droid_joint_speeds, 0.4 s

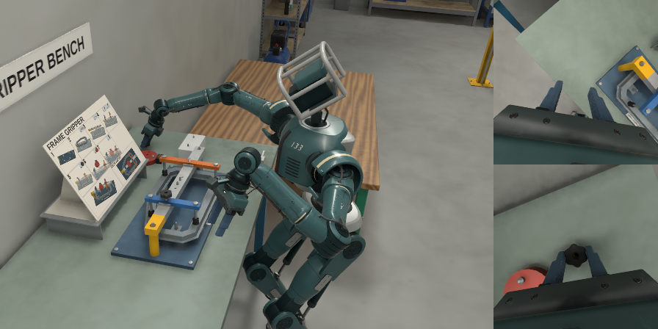R joints 97 68 -111 65 -97 58 38, 544 -607 22, 34 -25 -91, -60 -80 0, 39. L joints 91 61 -54 103 -99 109 41, 483 344 259, 40 4 -92, 8 -100 0, 49. Torso joints 334. Base. Camera 779 1351 1086, -30 -80 -51, -95 32 5

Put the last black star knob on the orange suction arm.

[0.02, 0.01, 0.01, 0.02, -0.02, 0.03, 0.01, 0.74, 0.00, 0.00, 0.00, 0.00, 0.00, 0.00, 0.00, 0.55, 0.000, 0.000, 0.000, 0.000]
